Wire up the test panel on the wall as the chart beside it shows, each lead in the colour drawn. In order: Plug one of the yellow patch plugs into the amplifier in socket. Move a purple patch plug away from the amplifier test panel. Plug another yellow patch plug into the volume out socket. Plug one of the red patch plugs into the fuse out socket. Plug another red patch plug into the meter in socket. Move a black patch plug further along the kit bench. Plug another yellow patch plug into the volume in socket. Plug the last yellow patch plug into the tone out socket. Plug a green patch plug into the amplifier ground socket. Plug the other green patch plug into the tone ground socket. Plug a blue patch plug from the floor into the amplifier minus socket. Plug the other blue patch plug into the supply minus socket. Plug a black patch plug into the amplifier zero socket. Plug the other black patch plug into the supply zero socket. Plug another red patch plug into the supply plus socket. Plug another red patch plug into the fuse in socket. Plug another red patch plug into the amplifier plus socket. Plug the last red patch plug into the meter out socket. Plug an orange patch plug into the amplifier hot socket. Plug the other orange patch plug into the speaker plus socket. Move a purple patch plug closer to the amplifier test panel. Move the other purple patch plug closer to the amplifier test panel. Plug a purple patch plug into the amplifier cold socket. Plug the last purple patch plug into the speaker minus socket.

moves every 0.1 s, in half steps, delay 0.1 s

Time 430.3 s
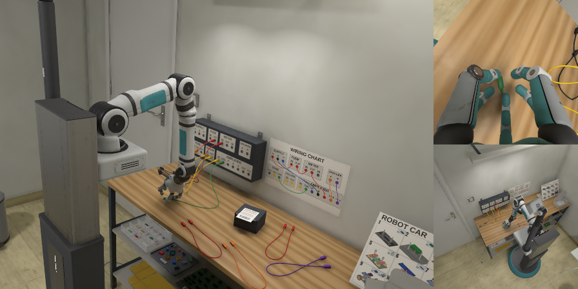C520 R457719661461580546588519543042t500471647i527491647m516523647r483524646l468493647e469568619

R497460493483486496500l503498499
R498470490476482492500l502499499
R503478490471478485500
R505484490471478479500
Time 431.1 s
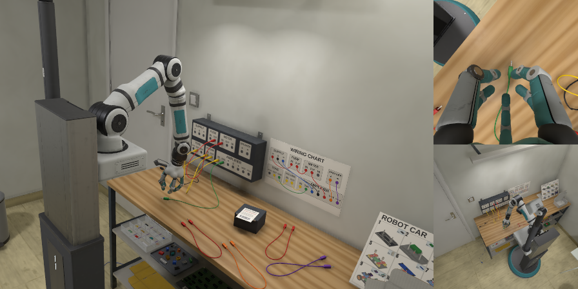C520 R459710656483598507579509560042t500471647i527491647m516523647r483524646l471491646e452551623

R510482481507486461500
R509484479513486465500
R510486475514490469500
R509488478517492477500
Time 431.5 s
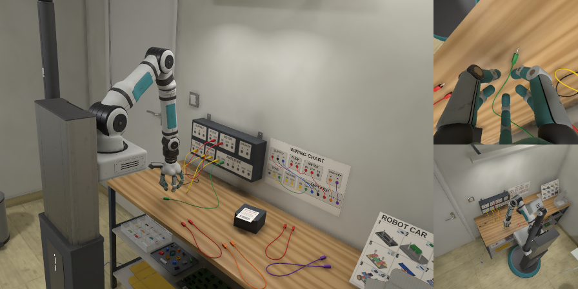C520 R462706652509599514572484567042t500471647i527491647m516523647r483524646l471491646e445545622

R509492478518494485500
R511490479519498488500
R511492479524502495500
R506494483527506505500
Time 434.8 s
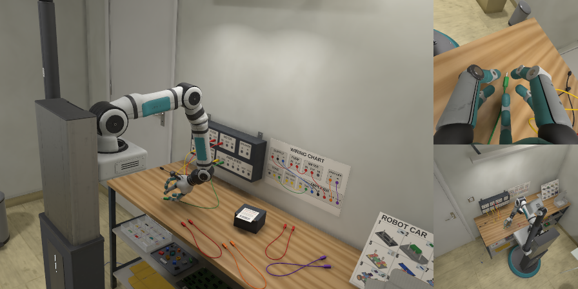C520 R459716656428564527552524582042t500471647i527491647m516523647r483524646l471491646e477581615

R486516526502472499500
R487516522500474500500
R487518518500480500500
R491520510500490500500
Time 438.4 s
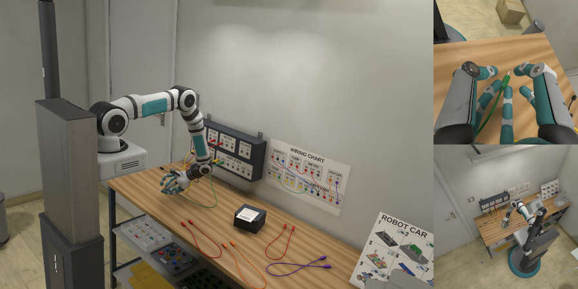C520 R455713662424564512534524591041t500464647i535489647m521530647r497512648l490490649e471581621

R499458498500500500500
R499472496
R499484496
hold
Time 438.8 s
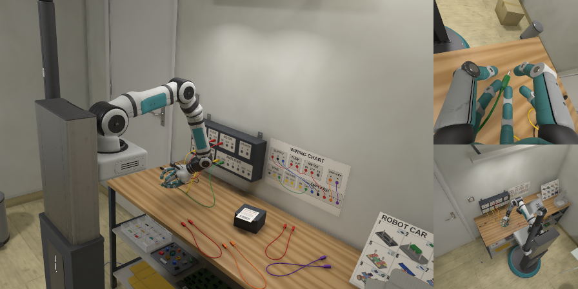C520 R455706662424564512534524591041t500464647i535489647m521530647r497512648l490490649e470575620

R501498497
hold
Rr502490494l506508495
Rr505484490l512510491
Rr504485491
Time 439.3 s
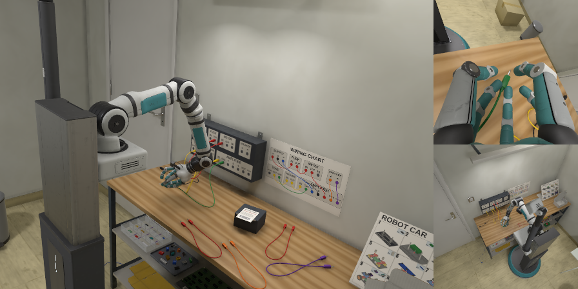C520 R455706662424564512534524591041t500464647i535489647m521530647r498512647l491490648e470575620

Rr500486494l509511494
Rr497488496l506512496
Rl505512496
hold
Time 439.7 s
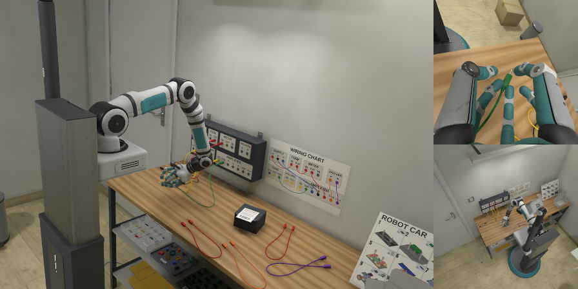C520 R455706662424564512534524591040t500464647i535489647m521530647r501511646l494489646e470575620

hold
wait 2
R500488500503506501500
R500476504503514503500
R502468510505528507500
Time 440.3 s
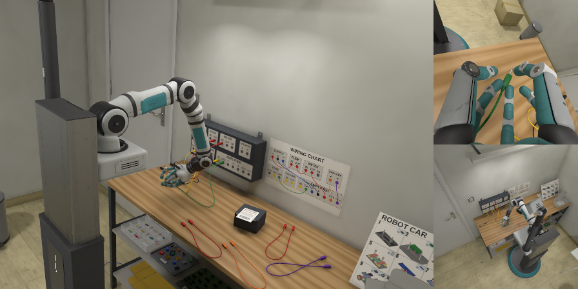C520 R455705662424564515537523590040t500464647i535489647m521530647r501511646l494489646e471573619

R503464518508540510500
R505464524511552511500
R505468530509560512500
R506468534507562508500
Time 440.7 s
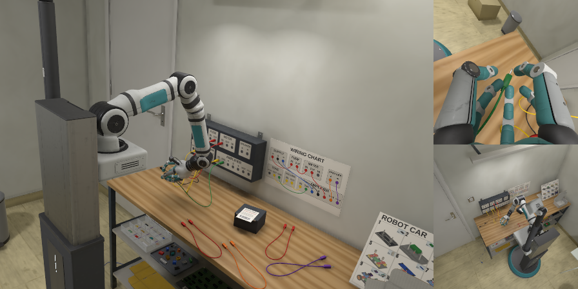C520 R456697668430557543563522574040t500464647i535489647m521530647r501511646l494489646e472566615

R507468536504562505500
R508470538501562502500
R510472539499558498500
R510474539499554496500
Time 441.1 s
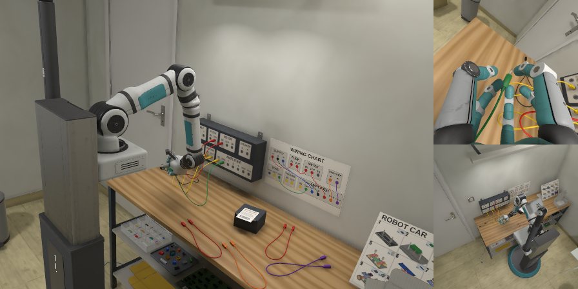C520 R458691678456554572590523538040t500464647i535489647m521530647r501511646l494489646e467557615

R509476540498552494500
R509480540496548491500
R509480540496546489500
R509482540496544491500
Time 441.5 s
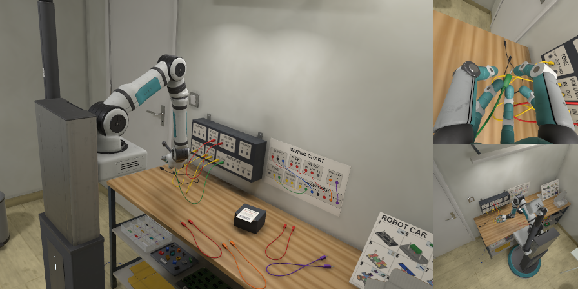C520 R461686687488558581598519501040t500464647i535489647m521530647r501511646l494489646e454550620

R509484540496542491500
R509486541497542493500
R507488542498544494500
R507490542499544496500
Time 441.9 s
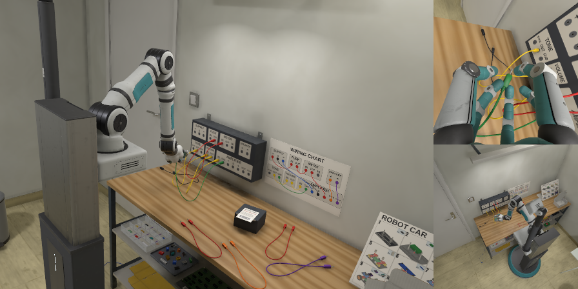C520 R464684696518560578594513469040t500464647i535489647m521530647r501511646l494489646e441547626

R508492544500544500500
R508496544501546504500
R508498544503548507500
R510500543504546511500
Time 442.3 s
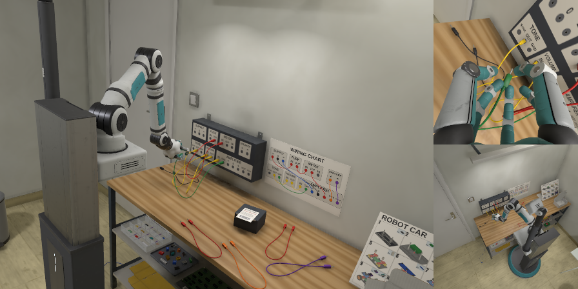C520 R467683706542561567578514438040t500464647i535489647m521530647r501511646l494489646e430549631

R513502544507542512500
R519506544506532511500
R528506545504522509500
R540508545502512506500
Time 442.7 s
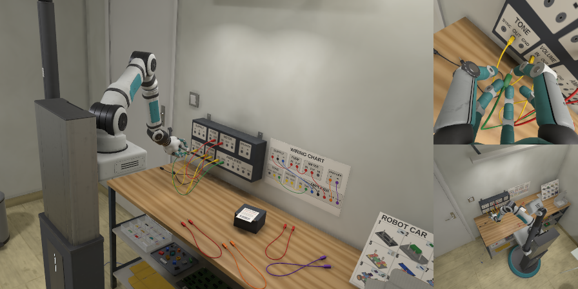C520 R471685716554563556556522420040t500464647i535489647m521530647r501511646l494489646e427555635

R547508544
R546506542
R541504536502500499500
R531504525
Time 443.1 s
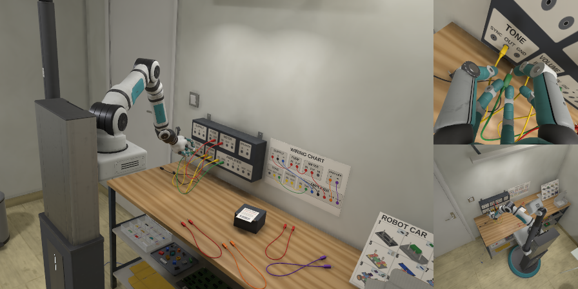C520 R480687726555563554553523418040t500464647i535489647m521530647r501511646l494489646e432563637

R518502514
R509498507
hold
hold
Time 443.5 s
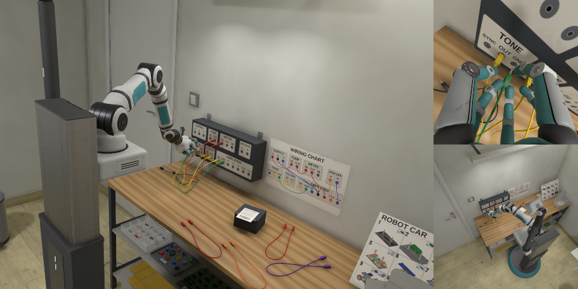C520 R484688730555563554553524419040t500464647i535489647m521530647r501511646l494489646e433565638

hold
hold
hold
R500496496
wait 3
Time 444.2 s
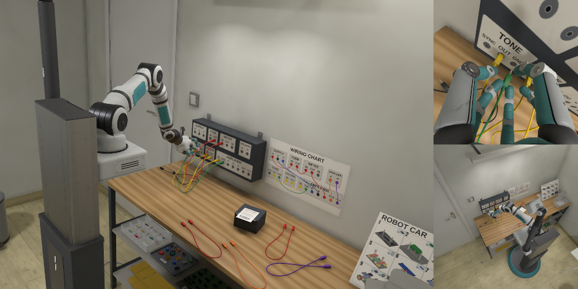C520 R484688730555563554553524419040t500464647i535489647m521530647r501511646l494489646e433565638

Rt500487500i492502500
hold
Rt500490500
hold
hold
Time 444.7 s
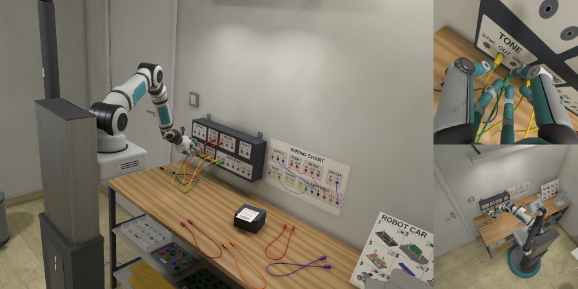C520 R484688730555563554553524419048t500451647i528491647m521530647r501511646l494489646e433565638

hold
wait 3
R504498500495500504500
R508496505491500510500
R512496508491500510500
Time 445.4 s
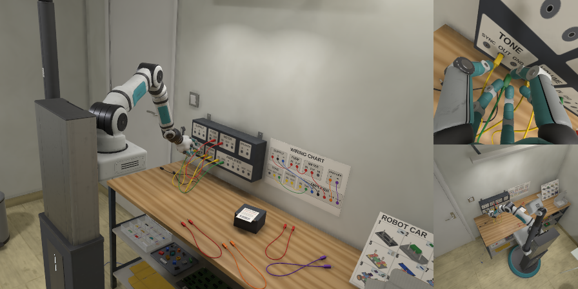C520 R485688731553567552552523418048t500451647i527491647m521530647r501511646l494489646e434565638

R509496507493498509500
R506498504
R505498502
R504502500
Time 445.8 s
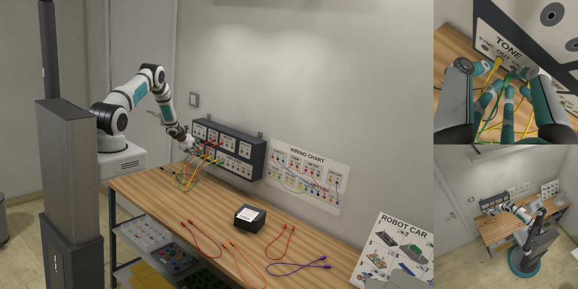C520 R487688732550571550552522417048t500451647i527491647m521530647r501511646l494489646e436566637

R504500500
R504500500
R504500500
R504498500
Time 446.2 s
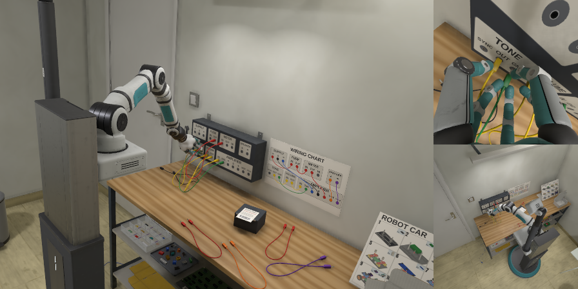C520 R488689733550571550552522417048t500451647i527491647m521530647r501511646l494489646e436567638

R504496500
hold
hold
hold
R502496499503500497500
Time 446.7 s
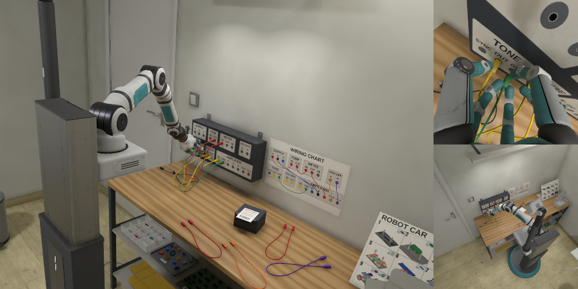C520 R488688734550571550552522417048t500451647i527491647m521530647r501511646l494489646e436567638

R504496500504500494500
R505498502503500497500
R508496503
R507496502502500499500
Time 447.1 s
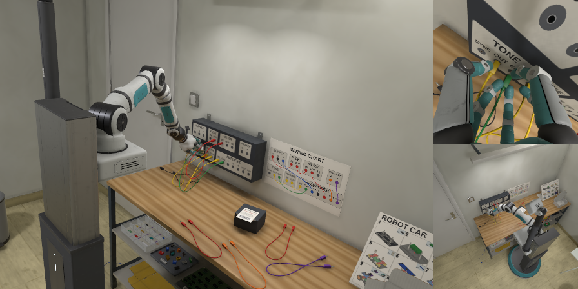C520 R489688734552569551552522418048t500451647i527491647m521530647r500511646l493490647e436568638

hold
hold
hold
R502496499t500523500i494502500m492489500r494509501l490497501
